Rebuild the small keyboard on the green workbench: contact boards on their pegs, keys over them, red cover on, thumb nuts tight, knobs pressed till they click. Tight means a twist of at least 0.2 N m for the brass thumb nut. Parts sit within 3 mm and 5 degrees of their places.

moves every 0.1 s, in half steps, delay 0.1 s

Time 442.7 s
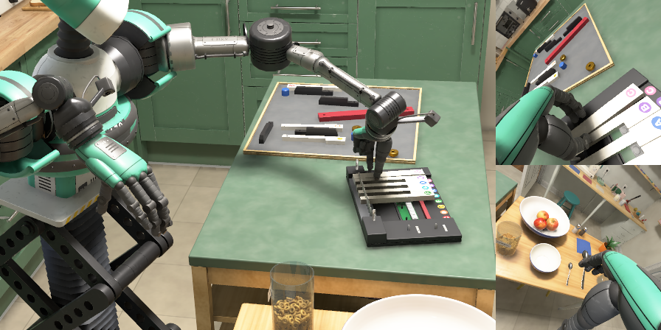C527 R446660526500600500589500455096t515488623i521606624m504606625r487607622l472604602e348646526 L561716660492600503502503400025t515472624i524432626m507432626r490457556l478459551e505650690

hold
L500492500t500504500
L500482500
L500468500t500501500r500501502l500501502
L498458500t500499500r500503503l500501504e500472500
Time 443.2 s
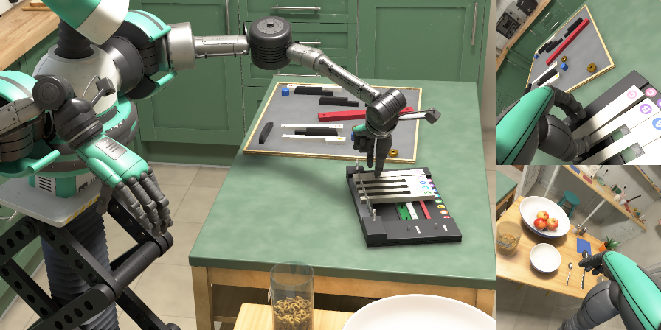C527 R447660526500600500589500455096t515488623i521606624m504606625r487607622l472604602e348646526 L561713660492600503502503400029t515476624i524433626m507432626r490457556l478459551e505649691

L498458500t500498500r500501505l500501503e498466500
L498466500r500501503l501501505e498472500
L500482500r500499505
Lr500501505l501501504
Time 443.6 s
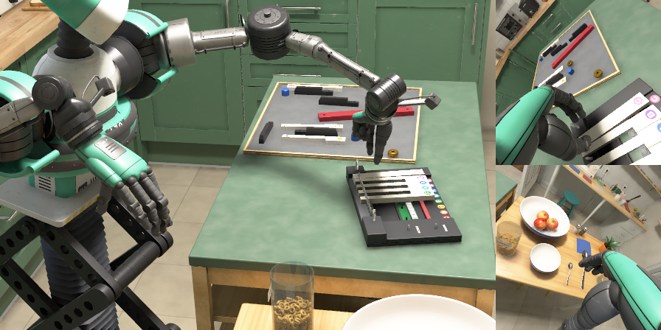C527 R446660526500600500589500455096t515488623i521606624m504606625r487607622l472604602e348646526 L560705660492600503502503400027t515474624i524433626m507432626r490459561l478460557e505643691

Lr500501505
hold
Ll500500501
R498494500e498492502 L500502500
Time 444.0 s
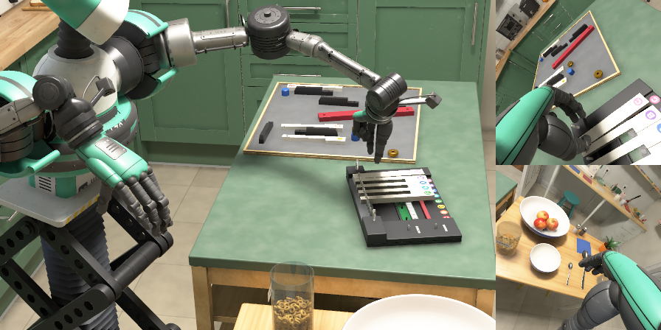C527 R447660526500600500589500455096t515488623i521606624m504606625r487607622l472604602e348646526 L561705660492600503502503400027t515474624i524433626m507432626r490460566l479461559e505643691

R498486500e496480504 Le497496494
R498476502e494470503 Le495490491
R498470502e494464503 Le493486487
R500466502e496460504 Le491484485
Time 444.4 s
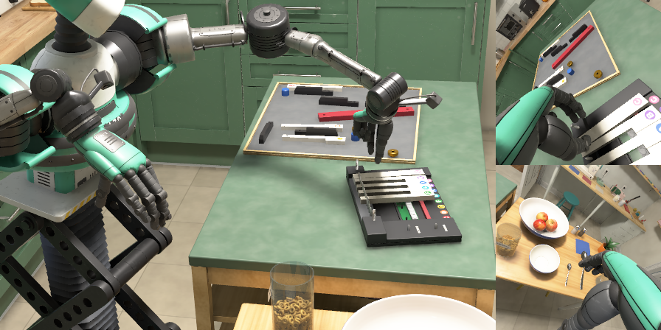C527 R446657526500600500589500455096t515488623i521606624m504606625r487607622l472604602e347642526 L561706660492600503502503400027t515474624i524433626m507432626r490460566l478461560e504642690

R500462500e496456504 Le491482483
R500464500e496458502 Le489482483
R500464500e498460502 Le489482483
R500466500e498464502 Le489484483
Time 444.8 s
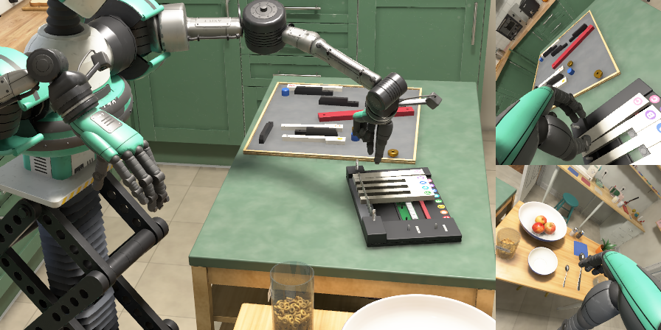C527 R446648526500600500589500455096t515488623i521606624m504606625r487607622l472604602e346634527 L561706660492600503502503400027t515474624i524433626m507432626r490460566l478461560e502638687

R500474500e498470500 L498500500e491488485
R502476498e500476500 Le495488489
R502486498e500484500 L500498500
hold
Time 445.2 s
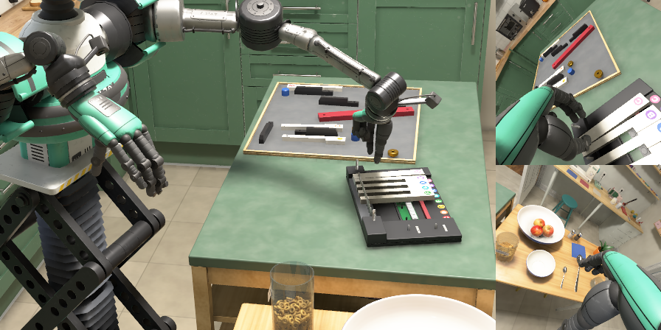C527 R446643526500600500589500455096t515488623i521606624m504606625r487607622l472604602e346627527 L560706660492600503502503400027t515474624i524433626m507432626r490460566l478461560e500635683

hold
R500500502
hold
hold
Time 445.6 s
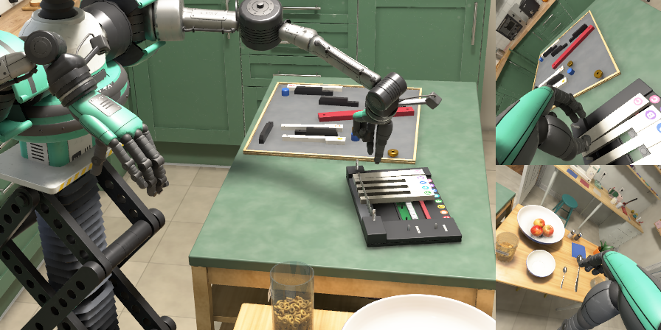C527 R447643526500600500589500455096t515488623i521606624m504606625r487607622l472604602e346626527 L561706660492600503502503400027t515474624i524433626m507432626r490460566l478461560e500635683

L498494502500512500500t500498500i500503500m500503500
L498492504500526500500t500496499i500503499m500503499
L497492508500548498500t501485496i499508498m499507497r500499498l500500498
L493496511500570498500t500499500i500501500m500501500r500500499l501500500
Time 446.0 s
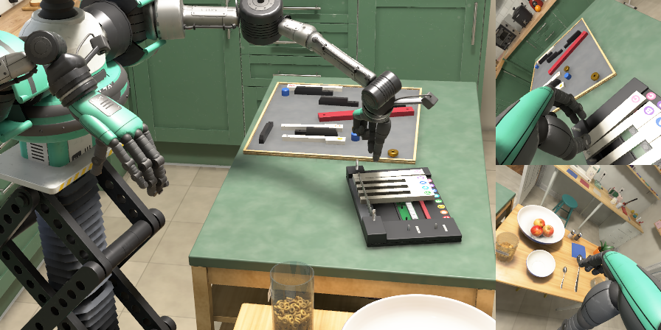C527 R447643526500600500589500455096t515488623i521606624m504606625r487607622l472604602e346626527 L560705661493600504488503401022t515472624i524435625m507435625r490460566l478461560e501633687

L481498530498582498500t500491498i499505499m500505499r500500498l501500499
L469498551498584498500t499506502i500497501m500498501r500500501l500500501e476464634
L460498563498586500500m500499501r500500501
L456500562498586500500l500500501e440504649
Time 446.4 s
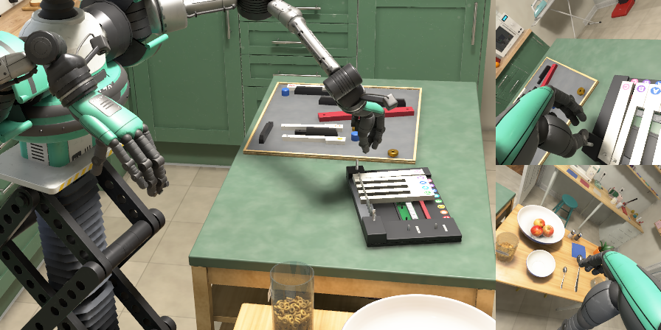C527 R447643526500600500589500455096t515488623i521606624m504606625r487607622l472604602e346626527 L556704669497600507435503424014t515466623i523438625m506437624r490460565l479461559e498626709

L458500560498584500500
L458500560498584500500
L460500563498586502500
L460500565498586502500
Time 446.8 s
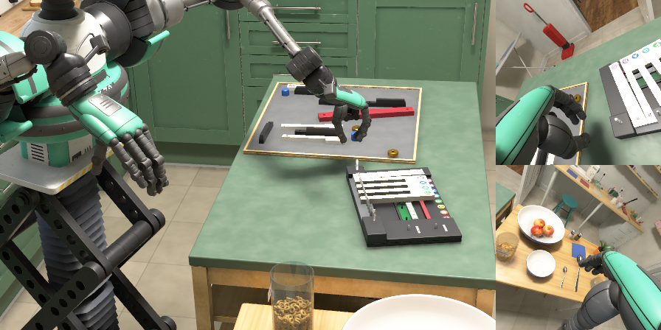C527 R447643526500600500589500455096t515488623i521606624m504606625r487607622l472604602e347627527 L547705681501600506403502478020t515471624i523436625m506436626r490460566l479461560e483629740

L460500563498584502500
L462502561498580502500e392524560
R500500498 L467502559498574502500e416502541
L471500556498568502500e437492526
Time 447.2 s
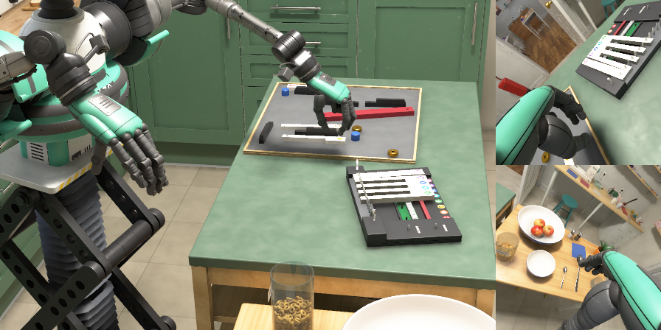C527 R446642526500600500589500455096t515488623i521606624m504606625r487607622l472604602e346626527 L539704694503600503407501538020t515471624i523436625m506436626r490460566l479461560e458637758

L471504554500564504500
L473502552498562504500
L471504552498564504500
L469506555498570504500
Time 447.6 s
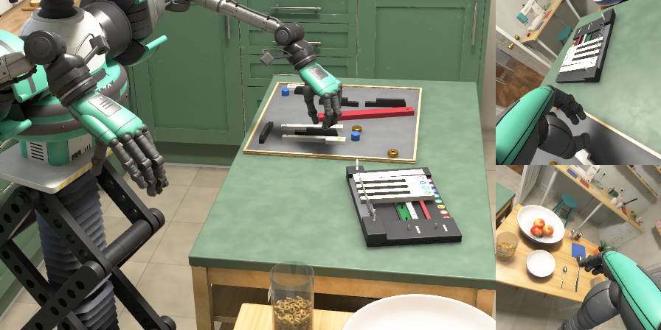C527 R447643526500600500589500455096t515488623i521606624m504606625r487607622l472604602e346626527 L533705705503600502435501576020t515471624i523436625m506436626r490460566l479461560e447636762

L465510557500580504500
L467514551499582506500e525510492
L472518544499576506500
L479522534499566506500
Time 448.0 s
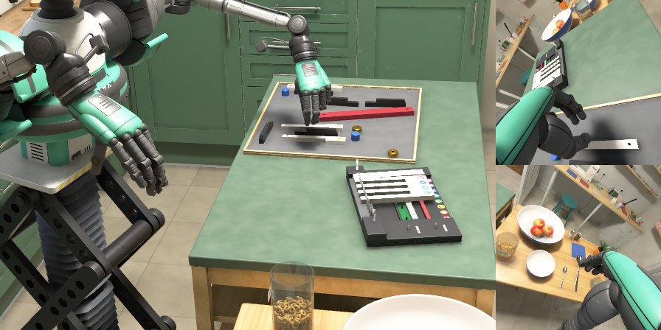C527 R446643526500600500589500455096t515488623i521606624m504606625r487607622l472604602e346626527 L526708716502600500486500599020t515471624i523436625m506436626r490460566l479461560e447638762

L486522525500554504500
L491526515500536504500
L493528509502516504500
L498520504502504502500
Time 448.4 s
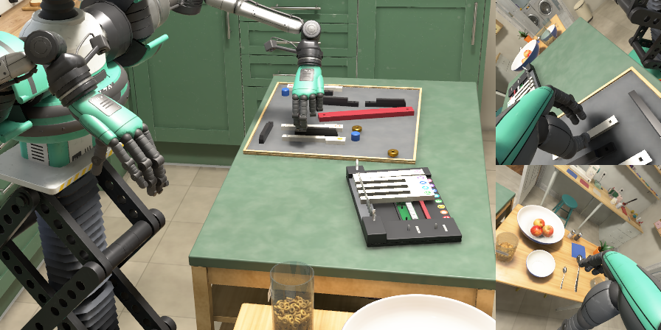C527 R447643526500600500589500455096t515488623i521606624m504606625r487607622l472604602e347627527 L523713721501600499519501598020t515471624i523436625m506436626r490460566l479461560e454637760

hold
L500500500
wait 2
L500508500
L500522498
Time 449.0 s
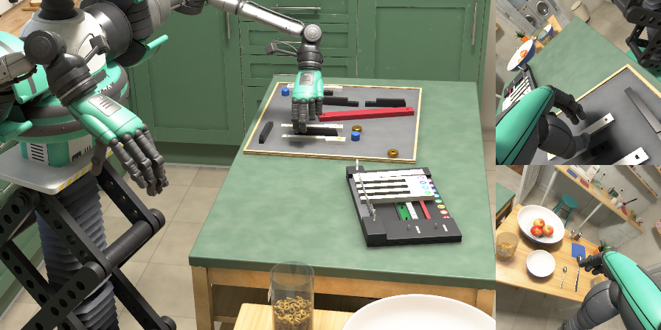C527 R447643526500600500589500455096t515488623i521606624m504606625r487607622l472604602e347627527 L523715721500600500520500598020t515471624i523436625m506436626r490460566l479461560e456637759

L500528498
L500526500
L500518500
L500514500
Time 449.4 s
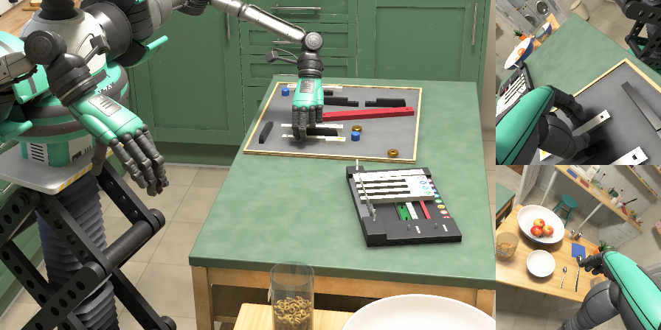C527 R447643526500600500589500455096t515488623i521606624m504606625r487607622l472604602e347627527 L523721721500600500520500598020t515471624i523436625m506436626r490460566l479461560e458637758

L498508500
hold
L500500500
Lt500499500m500502500
Lt500495500i500504500m500506500
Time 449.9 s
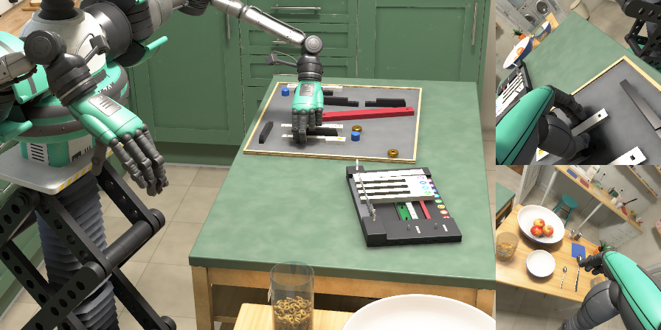C527 R447643526500600500589500455096t515488623i521606624m504606625r487607622l472604602e347627527 L523722721500600500520500598020t515471624i523436625m506436626r490460566l479461560e459637758

hold
Li500505500m500506500
Lt500496500i500505500m500506500
Lt500501500i500505500m500501499
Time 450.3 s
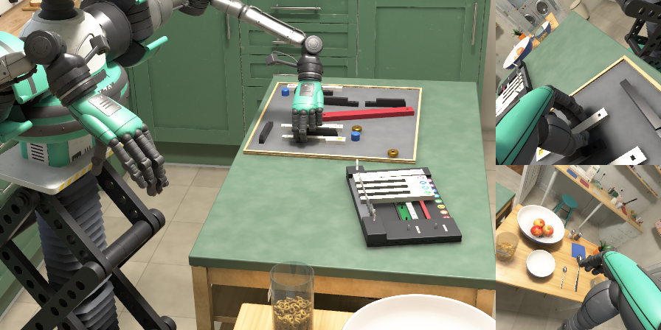C527 R447643526500600500589500455096t515488623i521606624m504606625r487607622l472604602e347627527 L523722721500600500520500598011t515467625i523441625m506442626r490460566l479461560e459637758

Li500505500
Lt501493498i500502499m500504498l500500499
Lt501485496i499503498m499508497r500500497l500500498
Lt502479493i499506497m499510496l501500497
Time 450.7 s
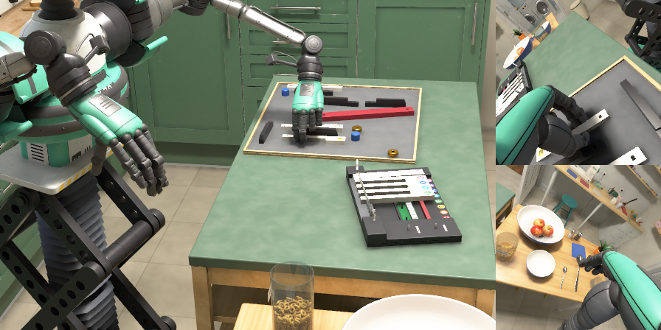C527 R447643526500600500589500455096t515488623i521606624m504606625r487607622l472604602e347627527 L523722721500600500520500598010t515468625i524443626m507443625r490460566l479461559e459637758

Lt502481494r500500497
Lr500500497l501499497
Lr500500497
Ll500500498
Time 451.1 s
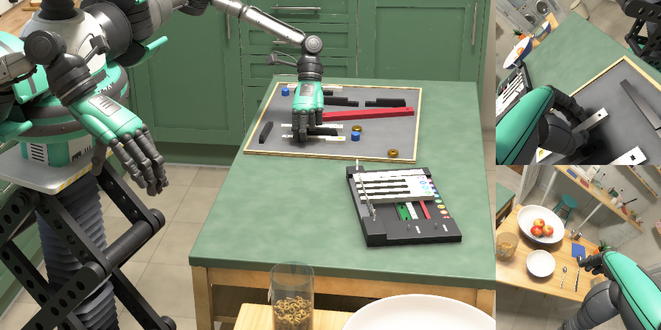C527 R447643526500600500589500455096t515488623i521606624m504606625r487607622l472604602e347627527 L523722721500600500520500598008t515466624i524442625m506443625r490460562l479460556e459637758

Lt501483494m500510496r500500497l500500498
hold
L500486500
L500466498i498507497r500499498l500499498
L508444481
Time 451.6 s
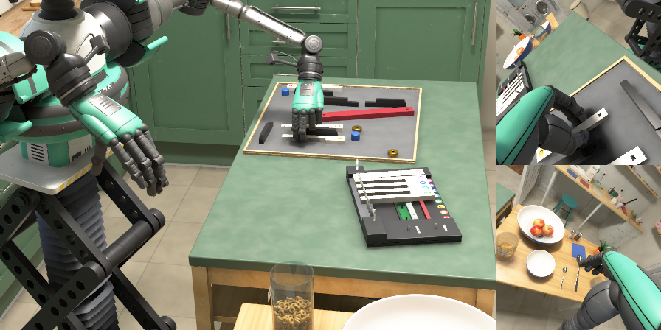C527 R447643526500600500589500455096t515488623i521606624m504606625r487607622l472604602e347627527 L523721721500600500520500598008t515466624i524442625m507443626r490460559l479460553e458637758

L518428457500498500500
L533434425498496500500r499499499l500499499
L545456398498492500500
L551478380498492500500
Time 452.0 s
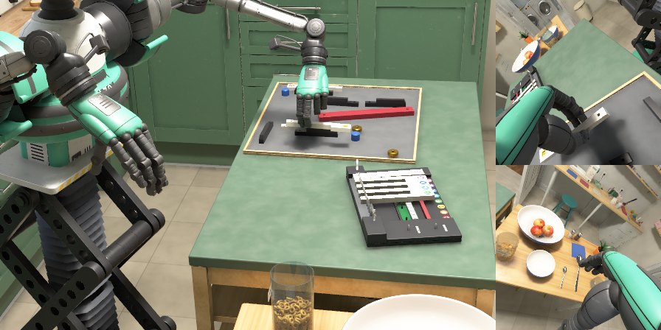C527 R446643526500600500589500455096t515488623i521606624m504606625r487607622l472604602e347627526 L526708712500600499518500598008t515466624i523442625m507443626r490459557l478459552e459636758

L554492374498492500500i499507498m499510495r500499499
L554498374498492498500e579480445
L553500376498492498500
L553498376496490498500
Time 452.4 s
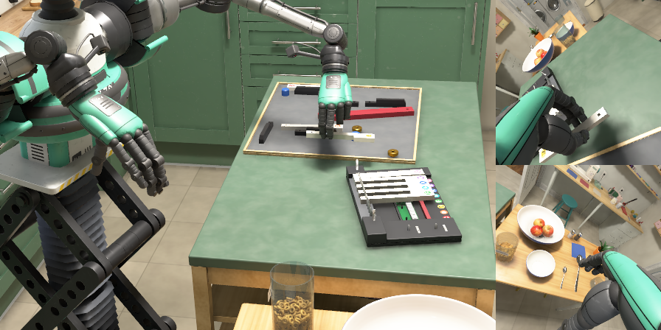C527 R447643526500600500589500455096t515488623i521606624m504606625r487607622l472604602e347626527 L537706687500600499513501599008t515466624i524442625m507443626r490458556l478458551e474633748

L553502376496490498500
L555498377498492498500e564492411
L553500376498492498500e559492403
L551502382498492496500e549504404
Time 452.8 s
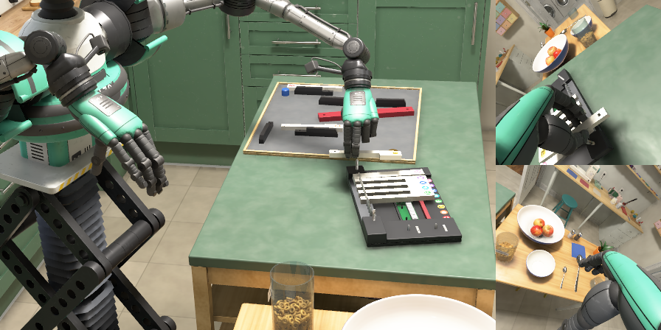C527 R447643526500600500589500455096t515488623i521606624m504606625r487607622l472604602e346626527 L549705660500600498507502600008t515466624i524442625m507443626r490458556l478458551e489631731

L546504392498492496500e538520409
L538512413498492498500
L530520430498494498500
L522526456
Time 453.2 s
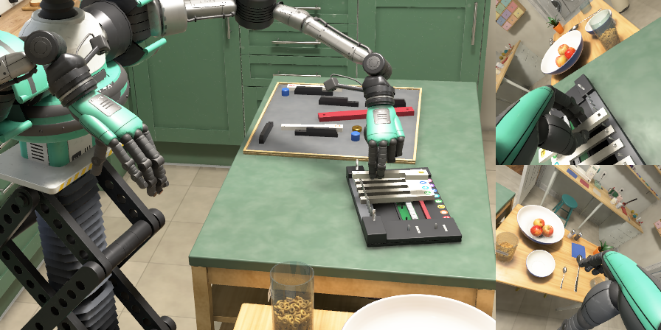C527 R447643526500600500589500455096t515488623i521606624m504606625r487607622l472604602e346626527 L559707636501600497501503600008t515466624i524442625m507443626r490458556l478458551e499635707

L512528479m498511494r500499500
L505520494
L500510500
hold
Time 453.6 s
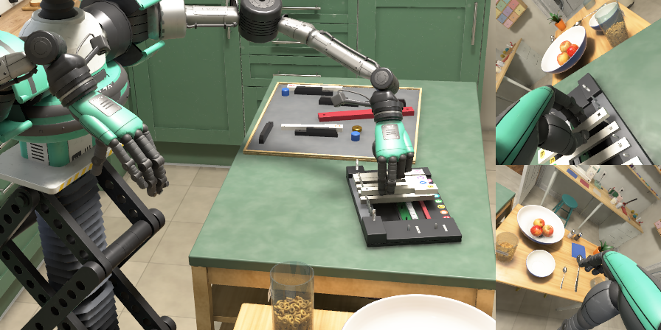C527 R447643526500600500589500455096t515488623i521606624m504606625r487607622l472604602e346626527 L561712631502600497500503600008t515466624i524442625m506444625r490457556l478458551e500638703

hold
L504504500500506504500
L506510501501512510500
L504514500501510512500e502534454
